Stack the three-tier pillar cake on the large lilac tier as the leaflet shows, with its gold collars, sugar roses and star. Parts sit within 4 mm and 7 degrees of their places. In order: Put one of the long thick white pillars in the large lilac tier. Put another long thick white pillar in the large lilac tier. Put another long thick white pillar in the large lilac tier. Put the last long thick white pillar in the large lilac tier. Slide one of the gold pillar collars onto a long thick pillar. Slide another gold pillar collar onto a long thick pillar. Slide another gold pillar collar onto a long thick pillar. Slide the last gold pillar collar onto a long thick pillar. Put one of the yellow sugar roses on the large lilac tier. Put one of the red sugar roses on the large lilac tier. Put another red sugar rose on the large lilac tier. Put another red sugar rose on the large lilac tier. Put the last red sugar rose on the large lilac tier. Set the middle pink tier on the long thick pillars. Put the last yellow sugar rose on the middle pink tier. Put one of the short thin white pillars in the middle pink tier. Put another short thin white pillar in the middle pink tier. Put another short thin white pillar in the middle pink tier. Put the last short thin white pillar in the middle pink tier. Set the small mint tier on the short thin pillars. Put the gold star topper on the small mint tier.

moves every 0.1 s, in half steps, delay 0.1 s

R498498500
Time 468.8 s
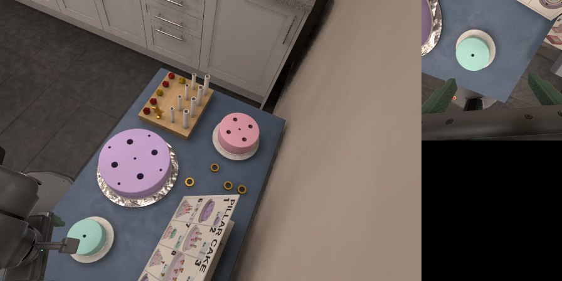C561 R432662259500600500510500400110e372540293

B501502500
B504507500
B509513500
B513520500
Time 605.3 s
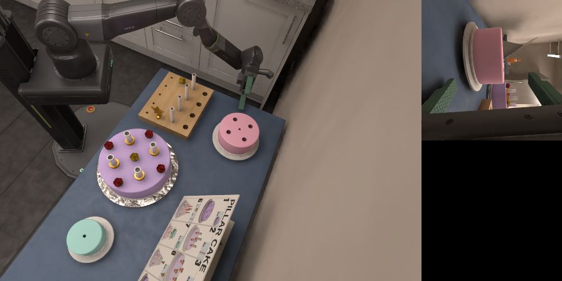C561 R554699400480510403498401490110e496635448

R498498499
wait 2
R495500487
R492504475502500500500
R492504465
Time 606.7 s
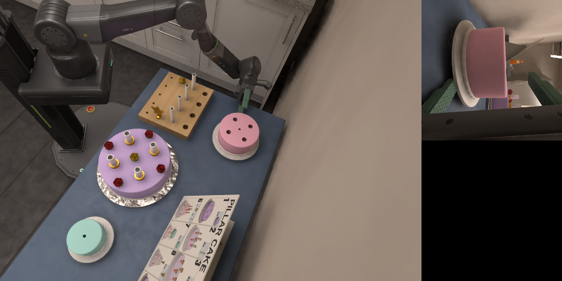C561 R551700385480512403498401489110e497631439

R499494496484500504500
R498492499484500504500
R498492499486500501500
R497494495
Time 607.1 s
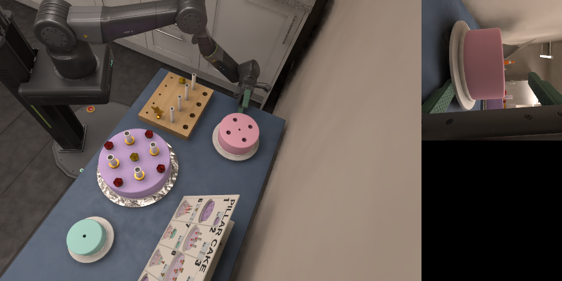C561 R551699384480502402500400498110e497635439

R496496493496500501500
R496496491
R496496491
R496496493
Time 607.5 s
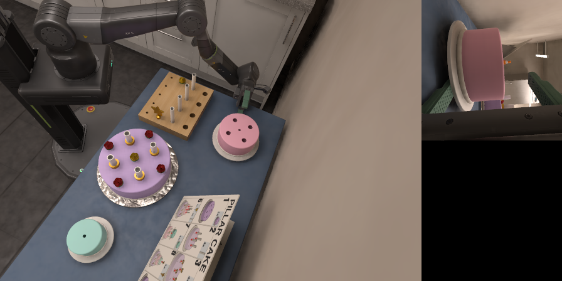C561 R551699383480500402500400500110e498636437

R496496491
R495498489504498499500
R497498486508500498500
R495496487
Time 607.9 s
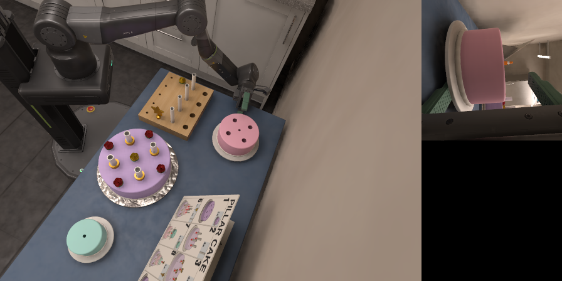C561 R550699380481502402499400498110e497634436

R495498487
R497496488
R497496488
R496496493496498501500
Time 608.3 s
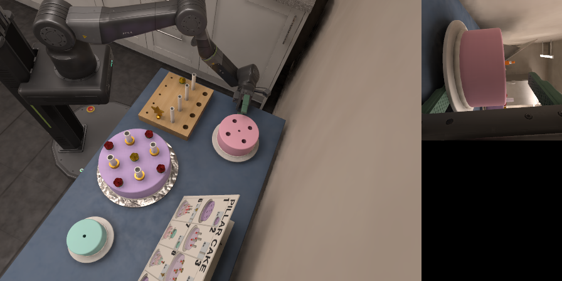C561 R550699378480503402499400497110e497633434

R497496497492498502500
R497496497494500501500
R497496495
R496496493
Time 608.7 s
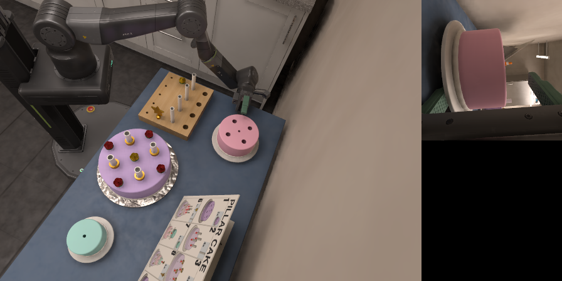C561 R549699376480500402500400500110e498634433

R496496493498500500500
R496496493
R496496493
R496496491
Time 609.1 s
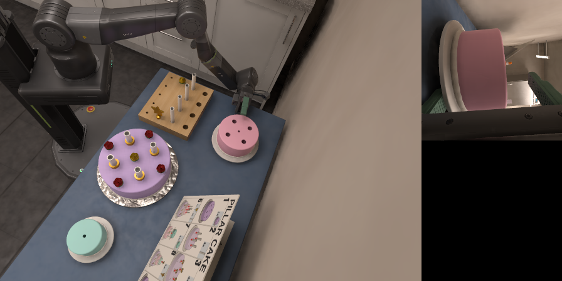C561 R549699375480500402500400500110e498634432

R498496490
R498496490504500499500
R495498489508500498500
R493496489
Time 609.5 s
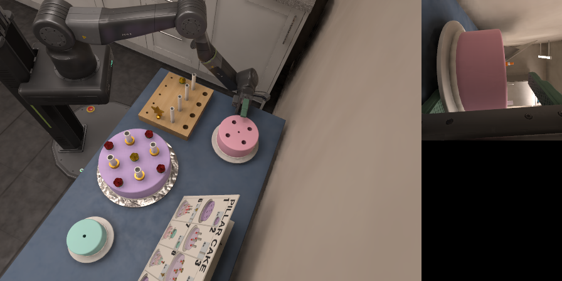C561 R549699373480502402499400498110e498633431

R496498493
hold
hold
hold
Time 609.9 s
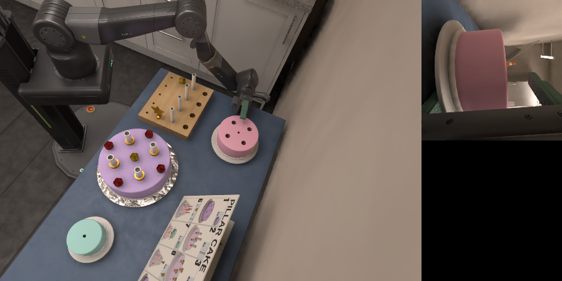C561 R548699371480503402499400497110e497632430

R498500499500500500486
R496500499500500500479
R496500499502500500500
R498498499506500499486
R497500497508500498500
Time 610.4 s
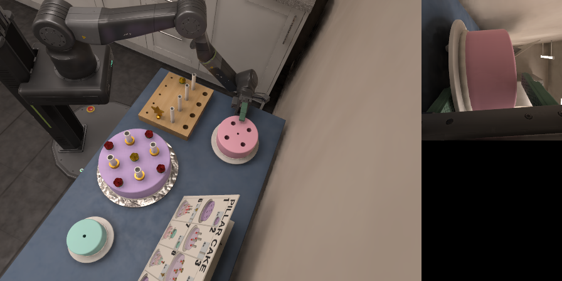C561 R548700371480504402499400497090e497632430

R497500497508500498492
R497500497506500499500
R498498499506500499490
R497498497506500501500
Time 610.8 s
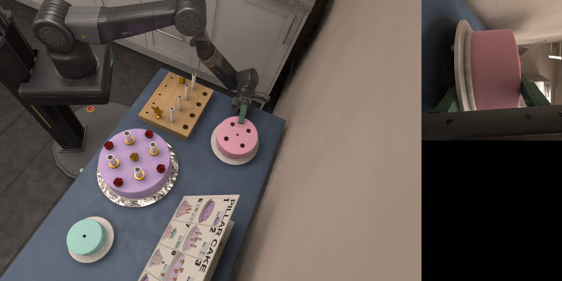C561 R548701370480510402498400490076e497629430

R497496497504500499500
R498500499502500500500
hold
hold
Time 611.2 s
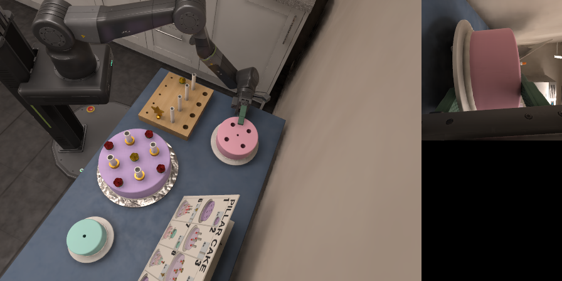C561 R548701370481513403496401487075e497627429

hold
hold
R498494500497500503500
R499490504491500504500
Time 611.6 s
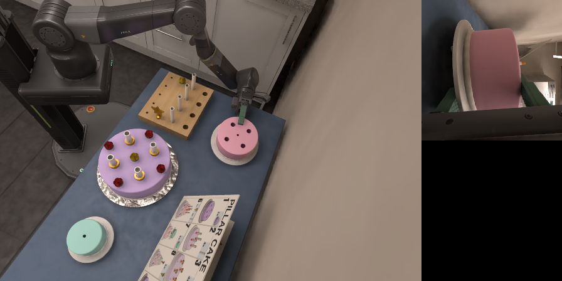C561 R548701370480512403497401488075e497628429

R499480506486500503500
R499470506482500502500
R499464504482500502500
R499460504484500504500
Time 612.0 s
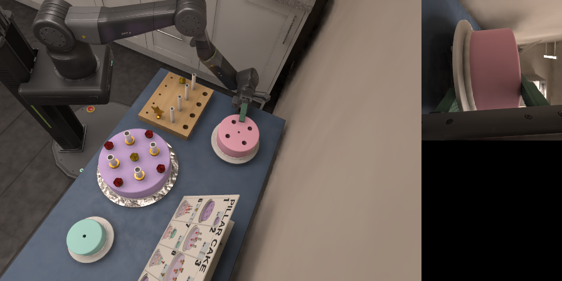C561 R548698371480505402499400496075e497630430

R499460502486500503500
R499468502490500502500
R498480500
hold
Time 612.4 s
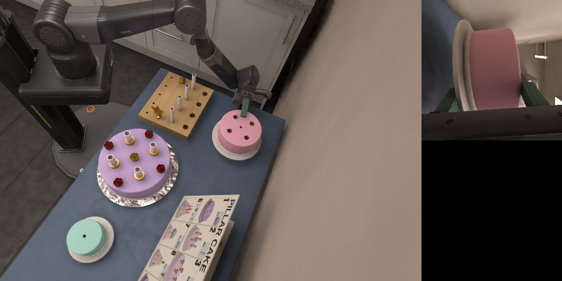C561 R548692371480499402500400501075e497628430

R496494501494500501500
hold
R498492500494500499500
R498482500
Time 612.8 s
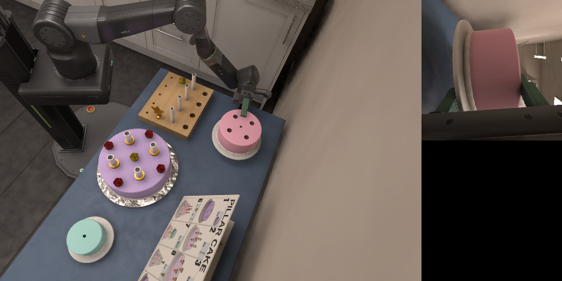C561 R548692371480499402501400501075e497627430

R496468501494500501500
R491444498
R483424496
R465414490
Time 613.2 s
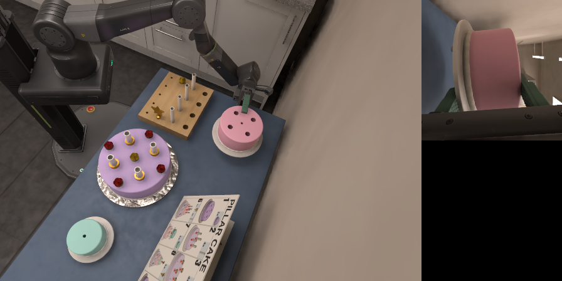C561 R547684371480498402501400502075e495622429

R447418484
R429432478
R418448474
R409466472
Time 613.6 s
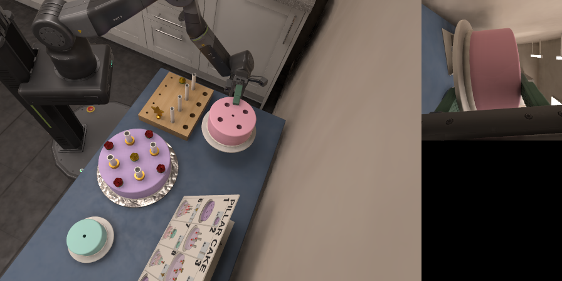C561 R535669367481498402501400502075e489603427

R407476471
R404482469
R404482469
R404482469
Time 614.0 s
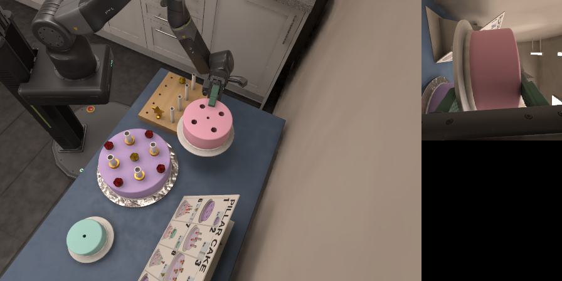C561 R515665360481498402500400502075e481589423

R405482471
R405484471
R405484471
R404484469
